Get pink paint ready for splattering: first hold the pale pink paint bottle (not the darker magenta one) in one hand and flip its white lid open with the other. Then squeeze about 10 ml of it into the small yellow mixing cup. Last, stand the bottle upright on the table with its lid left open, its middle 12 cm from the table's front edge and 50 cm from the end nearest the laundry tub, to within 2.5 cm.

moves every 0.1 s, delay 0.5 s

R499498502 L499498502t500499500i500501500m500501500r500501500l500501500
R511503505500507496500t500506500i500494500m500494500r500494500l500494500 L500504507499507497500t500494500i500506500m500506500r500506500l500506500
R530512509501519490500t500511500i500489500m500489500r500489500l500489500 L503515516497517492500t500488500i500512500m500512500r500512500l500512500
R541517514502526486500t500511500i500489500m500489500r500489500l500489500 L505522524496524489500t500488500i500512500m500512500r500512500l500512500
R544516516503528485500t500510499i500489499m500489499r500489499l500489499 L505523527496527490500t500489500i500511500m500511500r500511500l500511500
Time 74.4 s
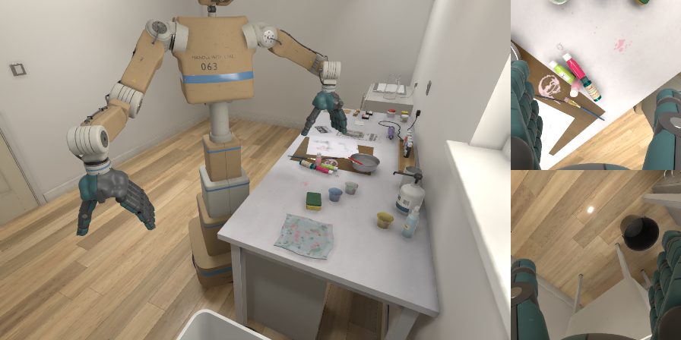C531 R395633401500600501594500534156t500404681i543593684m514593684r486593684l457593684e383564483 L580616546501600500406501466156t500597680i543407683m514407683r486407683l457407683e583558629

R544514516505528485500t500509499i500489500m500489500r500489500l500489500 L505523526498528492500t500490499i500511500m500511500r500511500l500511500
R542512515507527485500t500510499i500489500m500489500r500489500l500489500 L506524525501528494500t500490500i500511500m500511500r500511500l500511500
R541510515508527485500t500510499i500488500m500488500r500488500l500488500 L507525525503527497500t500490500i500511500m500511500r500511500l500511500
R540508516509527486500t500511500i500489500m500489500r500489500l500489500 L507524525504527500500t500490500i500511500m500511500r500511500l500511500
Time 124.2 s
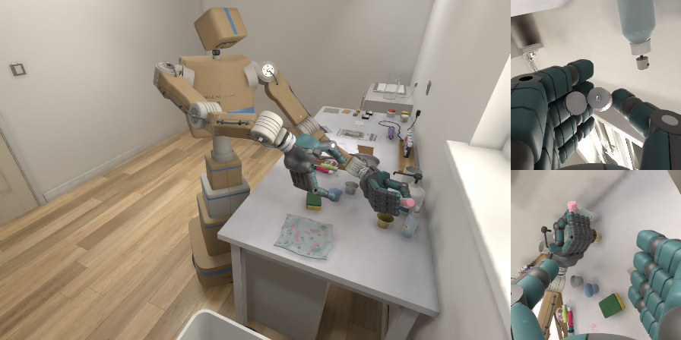C531 R558611430577563508448569450099t500436680i543561683m514561683r486561683l457561683e451579487 L630647443526500403593473525021t500533681i543487684m514487684r486487684l457487684e565626574

hold
L498497501
Lt500478493i500508497m500510496r500510496l500508497
Lt500482495i500507497m500509496r500509496l500507497
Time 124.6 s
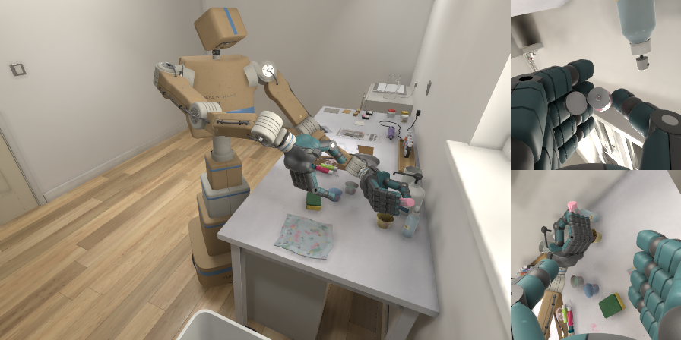C531 R558611430577563508448569450099t500436680i543561683m514561683r486561683l457561683e451579487 L630647443526500403593473525021t500533681i543487684m514487684r486487684l457487684e565626574

hold
hold
hold
hold
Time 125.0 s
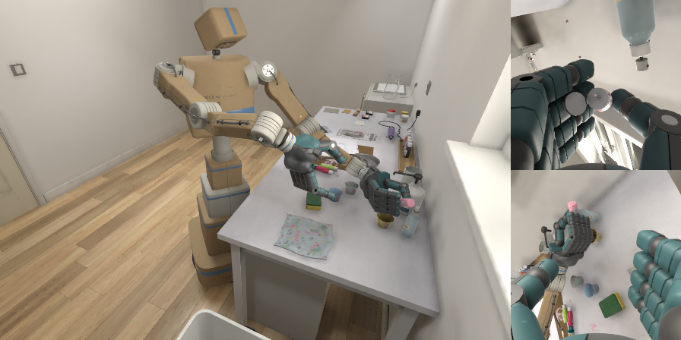C531 R558611430577563508448569450099t500436680i543561683m514561683r486561683l457561683e451579487 L630647443526500403593473525019t500532681i543487683m514487683r486487683l457487683e565626573

hold
hold
hold
hold
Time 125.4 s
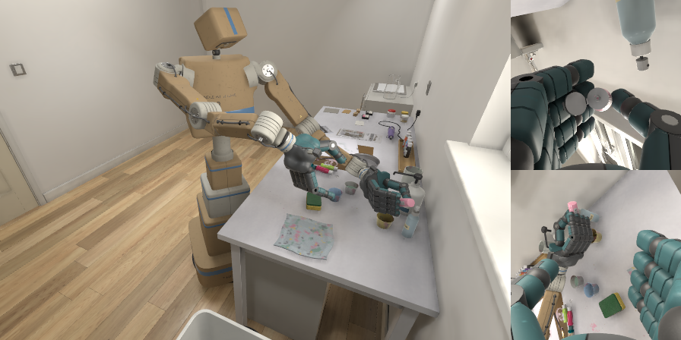C531 R558611430577563508448569450099t500436680i543561683m514561683r486561683l457561683e451579487 L630647443526500403593473525019t500533681i543487683m514487683r486487683l457487683e565626573

hold
Lt500488500i500510495m500510495r500510495l500510495
Lt500485499i500513495m500513495r500513495l500513495
Lt500485498i500512495m500512495r500512495l500512495
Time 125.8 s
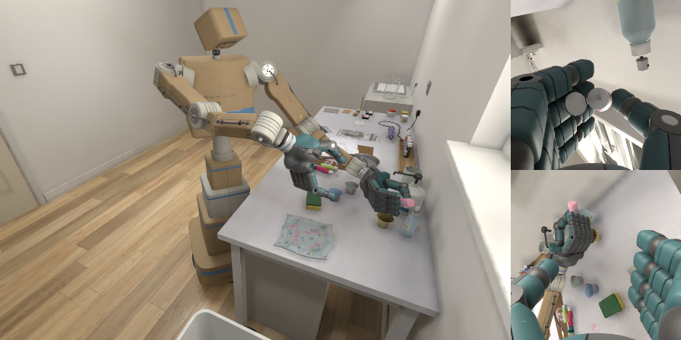C531 R558611430577563508448569450099t500436680i543561683m514561683r486561683l457561683e451579487 L630647443526500403593473525019t500533681i543487683m514487683r486487683l457487683e565626573

Lm500509496r500509496
Lt500481496m500507497r500507497
hold
hold
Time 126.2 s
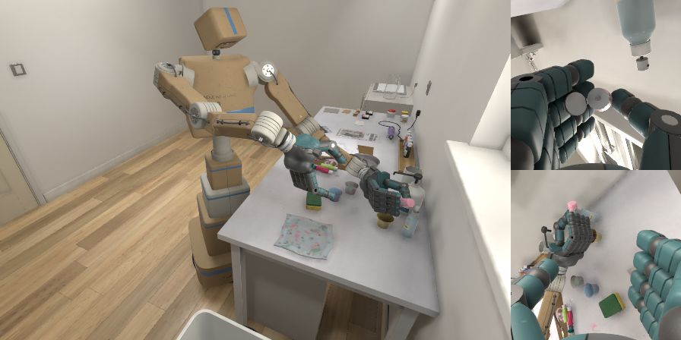C531 R558611430577563508448569450099t500436680i543561683m514561683r486561683l457561683e451579487 L630647443526500403593473525020t500533681i543488683m514488683r486488683l457488683e565626573

hold
hold
hold
hold
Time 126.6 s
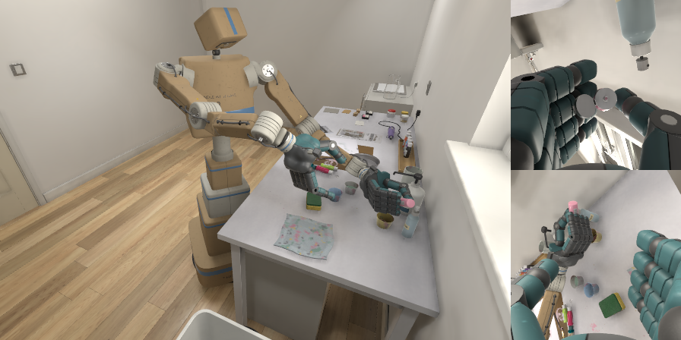C531 R558611430577563508448569450099t500436680i543561683m514561683r486561683l457561683e451579487 L630647443526500403593473525020t500536683i543491682m514491682r486491682l457491682e565626573

hold
hold
hold
hold
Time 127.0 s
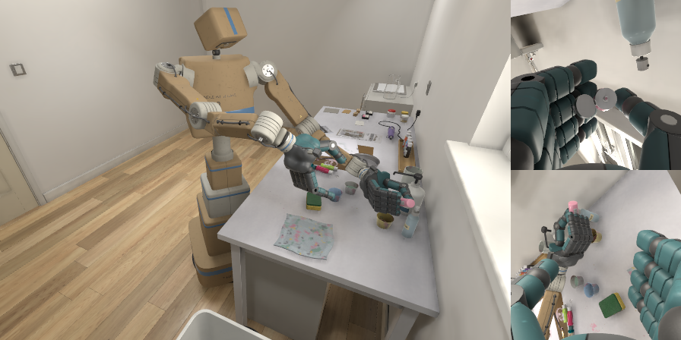C531 R558611430577563508448569450099t500436680i543561683m514561683r486561683l457561683e451579487 L630647443526500403593473525020t500536683i543491682m514491682r486491682l457491682e565626573

hold
hold
hold
Lt500492497i500502501m500497501r500497501l500502501
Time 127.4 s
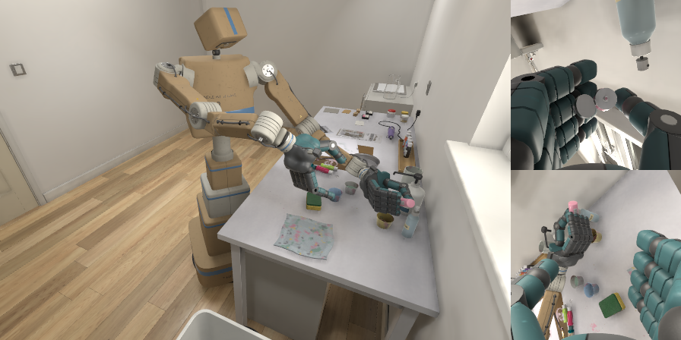C531 R558611430577563508448569450099t500436680i543561683m514561683r486561683l457561683e451579487 L630647443526500403593473525020t500536683i543491682m514491682r486491682l457491682e565626573

hold
Lt500491497i500497501l500497501
Lt500490497i500500499m500500499r500500499l500500499
Li500501499m500501499r500501499l500501499
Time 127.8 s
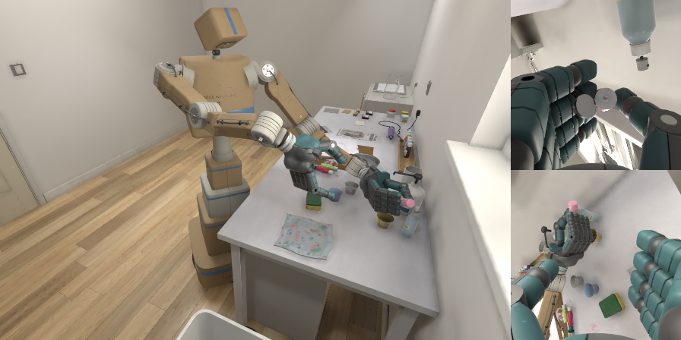C531 R558611430577563508448569450099t500436680i543561683m514561683r486561683l457561683e451579487 L630647443526500403593473525020t500536683i543491682m514491682r486491682l457491682e565626573

hold
Lm500503499r500503499
hold
hold
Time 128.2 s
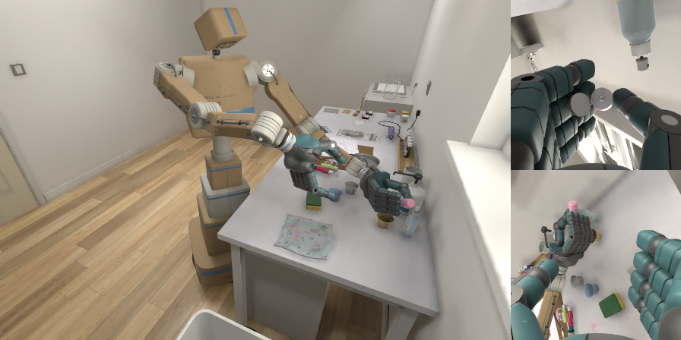C531 R558611430577563508448569450099t500436680i543561683m514561683r486561683l457561683e451579487 L630647443526500403593473525021t500535682i543488684m514488684r486488684l457488684e565626573

Lt500489498i500504499m500507498r500507498l500504499
L499497501t500482495i500507498m500510496r500510496l500507498
Lt500475491i500510496m500513494r500513494l500510496
hold
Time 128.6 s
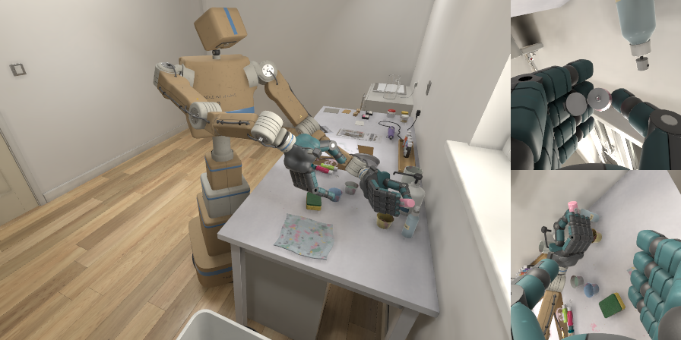C531 R558611430577563508448569450099t500436680i543561683m514561683r486561683l457561683e451579487 L630647443526500403593473525021t500533681i543486684m514486684r486486684l457486684e565626573

Lt500476492
Lm500513495r500513495
hold
hold
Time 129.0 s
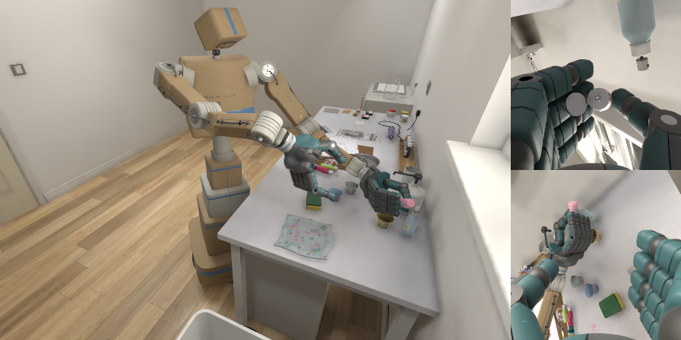C531 R558611430577563508448569450099t500436680i543561683m514561683r486561683l457561683e451579487 L630647443526500403593473525020t500533681i543487684m514487684r486487684l457487684e565626573

hold
hold
hold
hold
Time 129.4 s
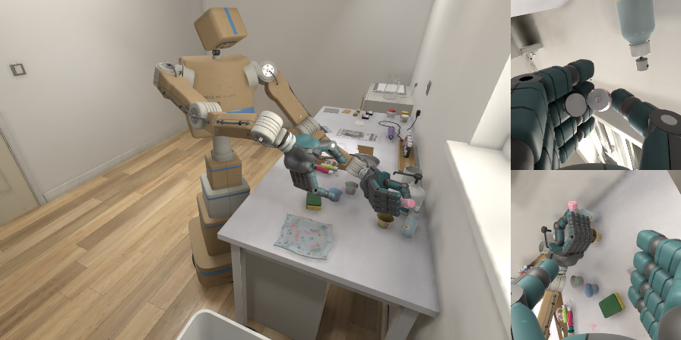C531 R558611430577563508448569450099t500436680i543561683m514561683r486561683l457561683e451579487 L631647443526500403593473525019t500532681i543487683m514487683r486487683l457488683e565626573

hold
hold
hold
hold
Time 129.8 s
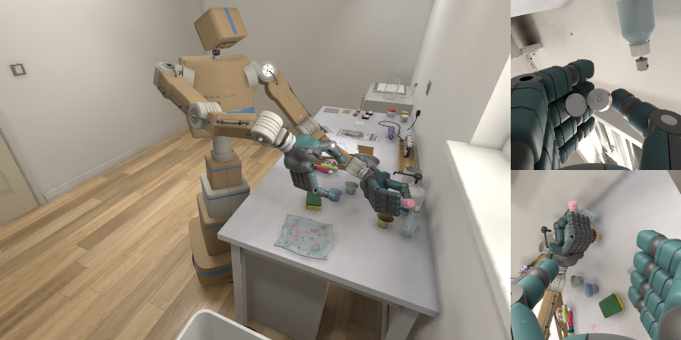C531 R558611430577563508448569450099t500436680i543561683m514561683r486561683l457561683e451579487 L631647443526500403593473525019t500532681i543487683m514487683r486487683l457487683e565626573

Lt500479494i500508497m500511495r500511495l500508497
Lt500484496i500506498m500509496r500509496l500506498
Lt500487497i500505498m500508497r500508497l500505498
Lt500489498i500504499m500507498r500507498l500504499
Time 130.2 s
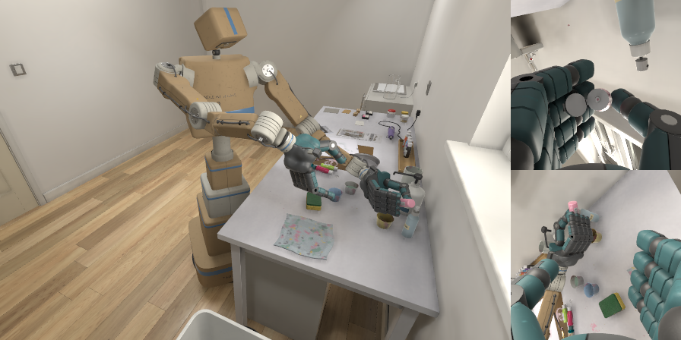C531 R558611430577563508448569450099t500436680i543561683m514561683r486561683l457561683e451579487 L631647443526500403593473525019t500532681i543487683m514487683r486487683l457487683e565626573

Lt500489498i500503499m500506498r500506498l500503499
Lt500490498m500505498r500505498
Lt500491498i500503499l500503499
Li500502499m500504498r500504498l500502499
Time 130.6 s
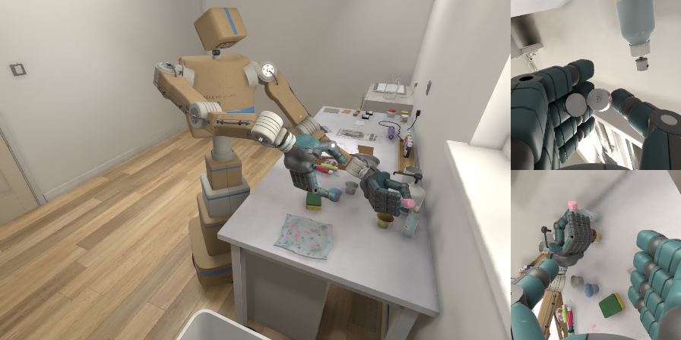C531 R558611430577563508448569450099t500436680i543561683m514561683r486561683l457561683e451579487 L631647443526500403593473525019t500532681i543487683m514487683r486487683l457487683e565626573

hold
Lt500492498
Lm500504499r500504499
Lt500491498i500503499m500505498r500505498l500503499
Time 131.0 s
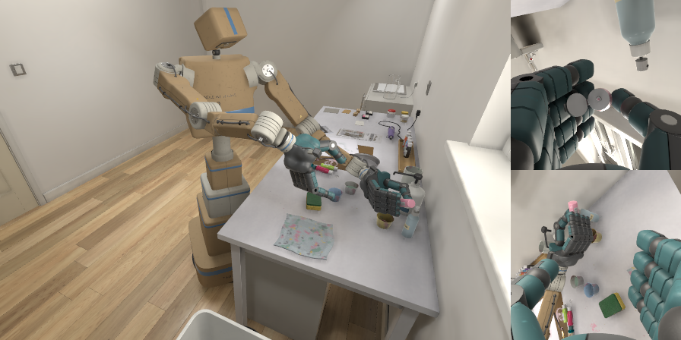C531 R558611430577563508448569450099t500436680i543561683m514561683r486561683l457561683e451579487 L631647443526500403593473525020t500533682i543487684m514487684r486487684l457487684e565626573

L498497501501500499500t500485496i500506498m500509496r500509496l500506498
Lt500478493i500509497m500513495r500513495l500509497
Lt500475491i500510496m500514494r500514494l500510496
hold
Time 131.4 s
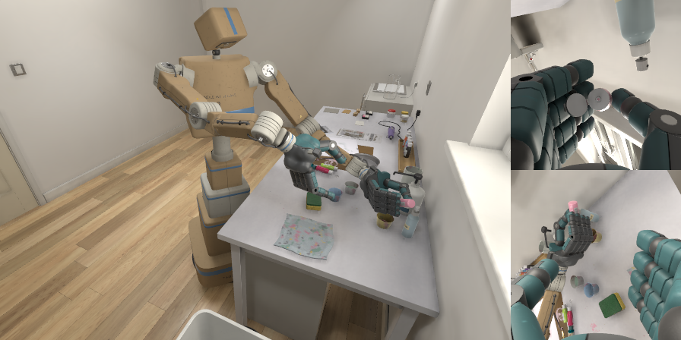C531 R558611430577563508448569450099t500436680i543561683m514561683r486561683l457561683e451579487 L631647443526500403593473525021t500533682i543487684m514487684r486487684l457487684e565626573

hold
Lt500476492
hold
hold
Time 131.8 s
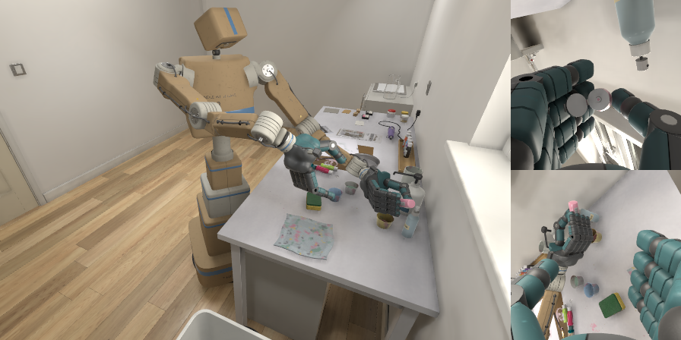C531 R558611430577563508448569450099t500436680i543561683m514561683r486561683l457561683e451579487 L631647443526501403593472525020t500533681i543487683m514487683r486487683l457487683e565626573

hold
hold
hold
hold
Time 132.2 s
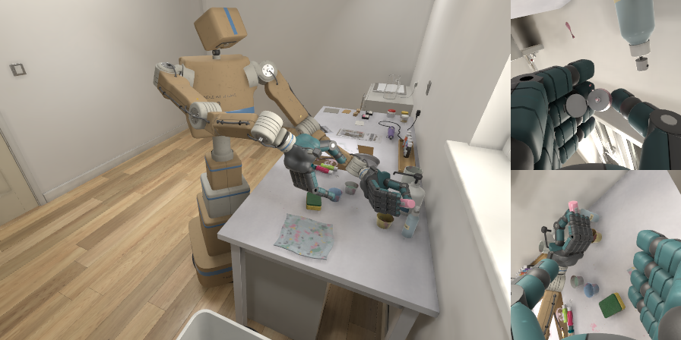C531 R558611430577563508448569450099t500436680i543561683m514561683r486561683l457561683e451579487 L631647443526501403593472525019t500532681i543488683m514488683r486488683l457488683e565626573

hold
hold
hold
hold
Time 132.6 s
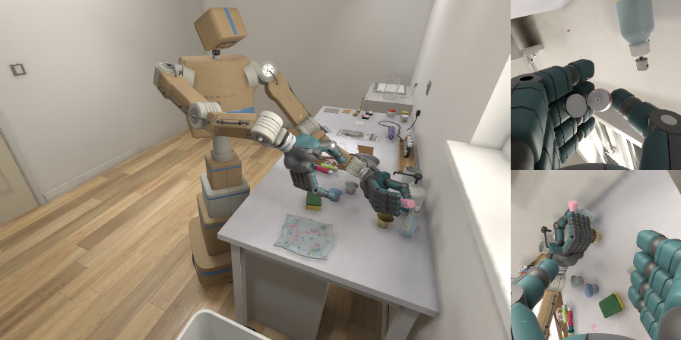C531 R558611430577563508448569450099t500436680i543561683m514561683r486561683l457561683e451579487 L631647443526501403593472525019t500532681i543488683m514488683r486488683l457488683e565626573

Lt500479494i500508497m500511495r500511495l500508497
Lt500484496i500506498m500509496r500509496l500506498
Lt500487497i500505498m500508496r500508496l500505498
Lt500488497i500504499m500507497r500507497l500504499
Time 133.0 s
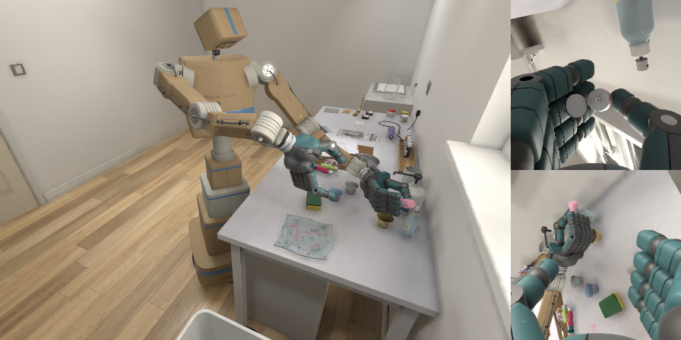C531 R558611430577563508448569450099t500436680i543561683m514561683r486561683l457561683e451579487 L631647443526501403593472525019t500532681i543488683m514488683r486488683l457488683e565626573

Lt500489497i500503499m500506497r500506497l500503499
Lt500490498m500505498r500505498
Lt500491498i500502499m500504498r500504498l500502499
hold
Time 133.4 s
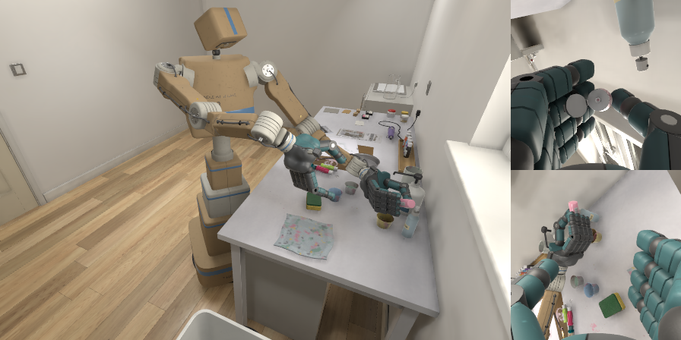C531 R558611430577563508448569450099t500436680i543561683m514561683r486561683l457561683e451579487 L631647443526501403593472525019t500533681i543488683m514488683r486488683l457488683e565626573

Lm500504499r500504499
Lt500492498m500504499r500504499
Lm500503499r500503499l500502500
Lt500491498m500505498r500505498l500503499
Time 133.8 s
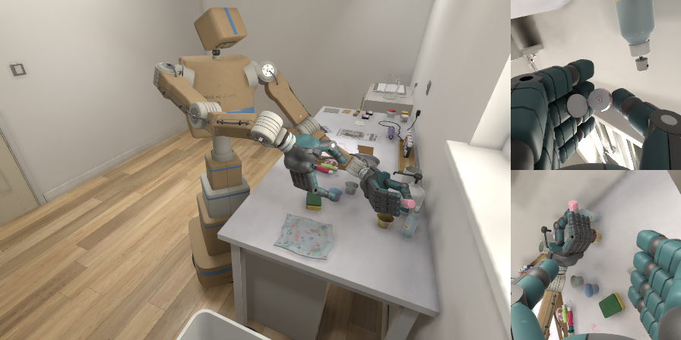C531 R558611430577563508448569450099t500436680i543561683m514561683r486561683l457561683e451579487 L631647443526501403593472525020t500533682i543487683m514487683r486487683l457487683e565626573

L499497501499500500500t500485496i500506498m500509496r500509496l500506498
L499498501499500501500t500478493i500509497m500513495r500513495l500509497
Lt500475491i500510496m500514494r500514494l500510496
Lt500475492
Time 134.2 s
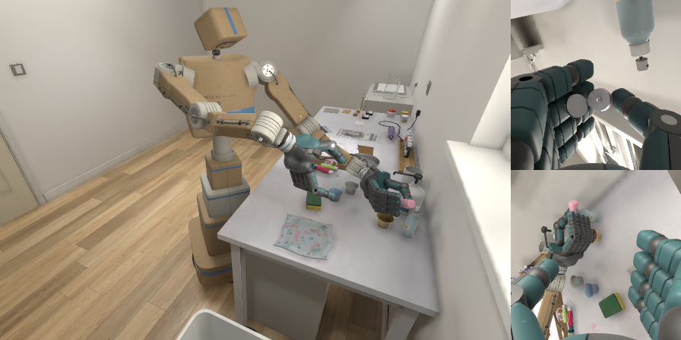C531 R558611430577563508448569450099t500436680i543561683m514561683r486561683l457561683e451579487 L631647443526501403593472525021t500533682i543487684m514487684r486487684l457487684e565626573

hold
hold
hold
hold
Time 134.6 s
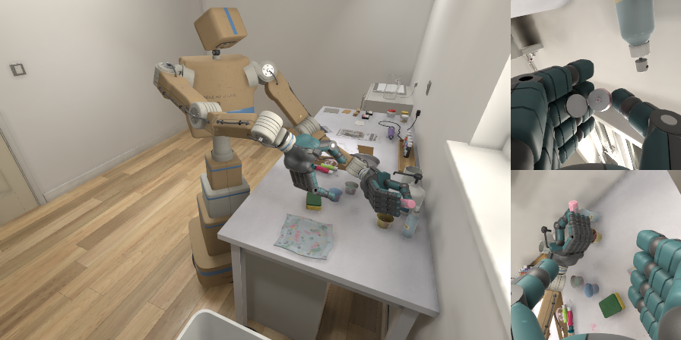C531 R558611430577563508448569450099t500436680i543561683m514561683r486561683l457561683e451579487 L631647443526500403593473525020t500533681i543487683m514487683r486487683l457487683e565625573

hold
hold
hold
hold
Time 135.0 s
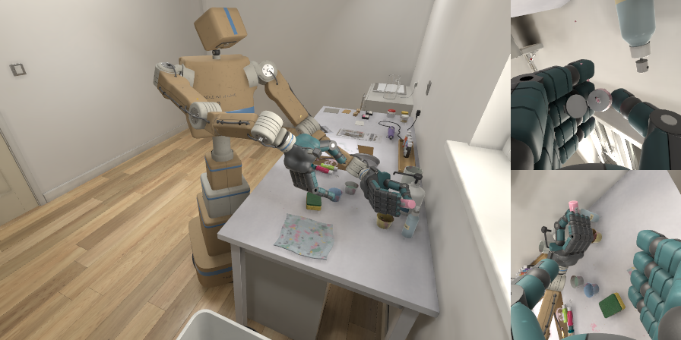C531 R558611430577563508448569450099t500436680i543561683m514561683r486561683l457561683e451579487 L631647443526500403593473525019t500532681i543488683m514488683r486488683l457488683e565625573

hold
hold
hold
hold
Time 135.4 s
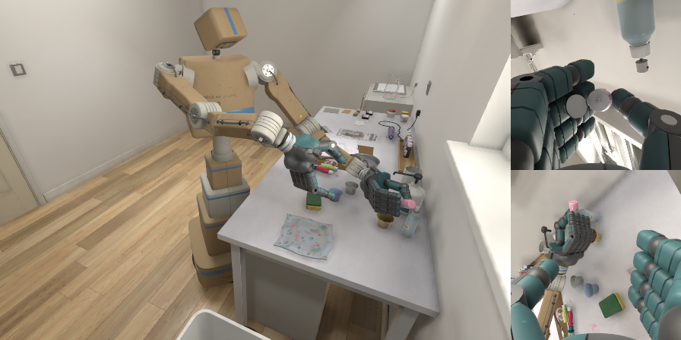C531 R558611430577563508448569450099t500436680i543561683m514561683r486561683l457561683e451579487 L631647443526500403593473525019t500532681i543488683m514488683r486488683l457488683e565625573

Lt500478494i500508497m500511495r500511495l500508497
Lt500484496i500506498m500509496r500509496l500506498
Lt500487497i500505499m500508497r500508497l500504499
Lt500488497i500504499m500507497r500507497
